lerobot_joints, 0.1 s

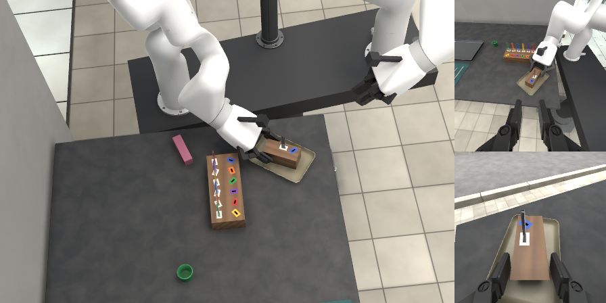R joints 48 -15 -21 165 133 28 -159, 360 -117 40, 45 68 -58, 84 -55 0, 60. L joints 42 -28 -29 138 43 62 -98, 404 120 265, -2 -78 -62, -100 3 -1, 26. Camera 1338 -318 1619, -53 5 -85, 21 98 -7
{"right_j1.pos": 47.5, "right_j2.pos": -15.1, "right_j3.pos": -20.9, "right_j4.pos": 165.2, "right_j5.pos": 133.1, "right_j6.pos": 27.9, "right_j7.pos": -159.4, "right_grip.pos": 67, "left_j1.pos": 41.6, "left_j2.pos": -27.9, "left_j3.pos": -29.4, "left_j4.pos": 137.9, "left_j5.pos": 42.8, "left_j6.pos": 61.7, "left_j7.pos": -97.7, "left_grip.pos": 29}

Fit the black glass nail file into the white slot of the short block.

{"right_j1.pos": 47.5, "right_j2.pos": -15.1, "right_j3.pos": -20.8, "right_j4.pos": 165.3, "right_j5.pos": 133.1, "right_j6.pos": 28.0, "right_j7.pos": -159.4, "right_grip.pos": 68, "left_j1.pos": 41.6, "left_j2.pos": -27.9, "left_j3.pos": -29.4, "left_j4.pos": 137.9, "left_j5.pos": 42.8, "left_j6.pos": 61.7, "left_j7.pos": -97.7, "left_grip.pos": 29}
